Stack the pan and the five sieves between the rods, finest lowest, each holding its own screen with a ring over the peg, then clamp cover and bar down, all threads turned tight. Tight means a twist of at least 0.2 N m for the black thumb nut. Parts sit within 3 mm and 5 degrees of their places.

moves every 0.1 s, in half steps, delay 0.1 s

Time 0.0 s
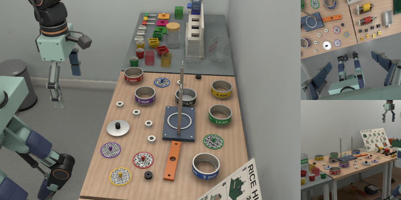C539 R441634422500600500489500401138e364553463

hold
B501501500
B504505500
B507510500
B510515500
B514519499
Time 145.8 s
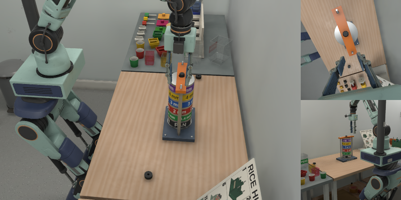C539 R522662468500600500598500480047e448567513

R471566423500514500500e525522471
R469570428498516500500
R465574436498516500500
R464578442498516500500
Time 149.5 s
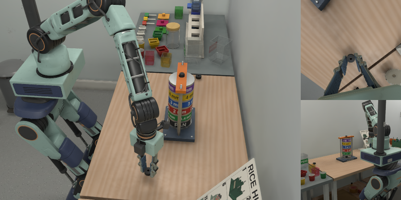C539 R494724424501600500584499445028e465594480

R502396502500468502500
R503394507500466502500
R509402518502466500500
R516404529502466500500e469456534
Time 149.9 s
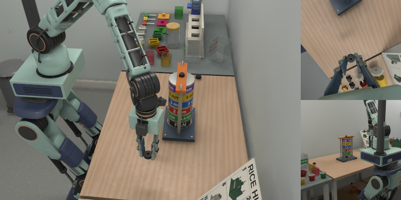C539 R495701425501600499595499468028e457582485

R522412542500464502500e476460541
R528422553500464502500e476464539
R535428564502466500500e476468539
R540438571502468500500
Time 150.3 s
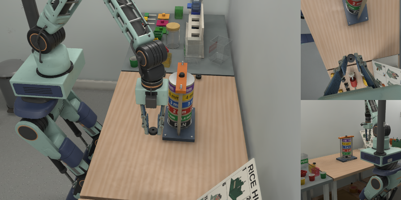C539 R500682435500600499600500494028e450572494

R543444577500466500500
R542448579500468500500
R542448579502468500500
R544446580502468500500
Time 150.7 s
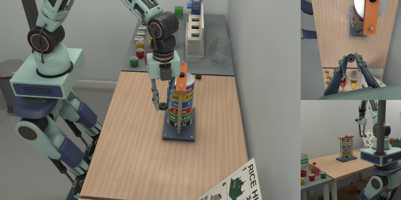C539 R509669452500600499598500519028e446567502

R544448580502468500500
R543450577502468500500
R536464568500472500500
R532478557500476500500
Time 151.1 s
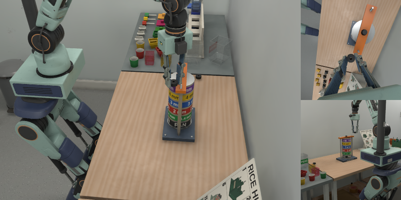C539 R519658469500600500591500542028e444564508

R522498538502484500500
R509516518502494500500
R503516507
hold
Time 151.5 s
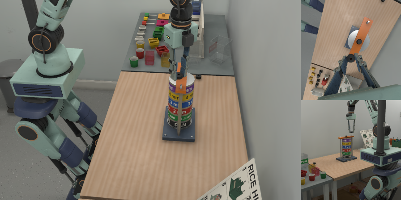C539 R523659476500600500586500551028e445565510

hold
R500500498
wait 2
R508508487
R514514476
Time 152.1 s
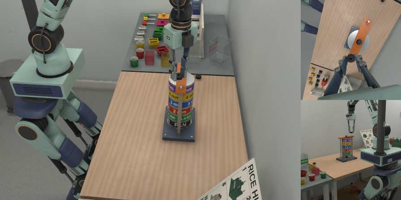C539 R523659476500600500586500551028e445565510

R511520479
R506522489e514508502
R503522496498500498500e509506505
R500522500
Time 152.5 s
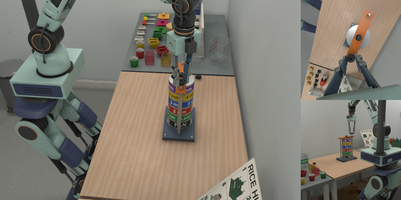C539 R525663472500600501586500551028e449568508

R500514500
R500506498
hold
hold
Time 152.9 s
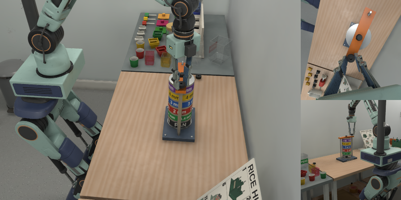C539 R525665472501600500586500551028e449568508

R500506498500546500500
R500506498500592500500
R500506498500608500500
R500506498500610500500
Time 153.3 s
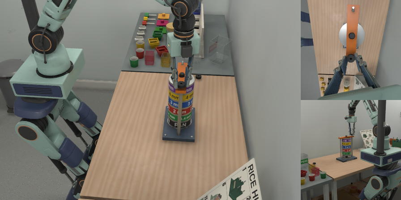C539 R525665472501600500600499509028e450568510

R500506498500612500500e516510527
R500506498500612500500
R500506498500610502500
R500506498500614502500
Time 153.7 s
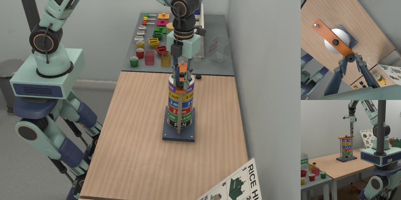C539 R525665472501600500574499433028e452570515

R498506500500614500500
R498506500500612500500e516512527
R498506500502612502500
R500506500502612502500
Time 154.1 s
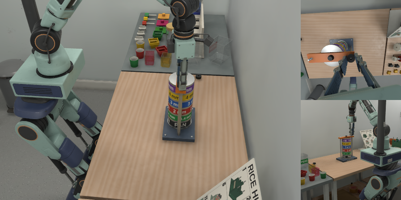C539 R525665472501600500500500400028e455571520

R500506500500612502500e520518527
R500506500500612500500
R500506500502612500500
R500506500502612502500e522524528
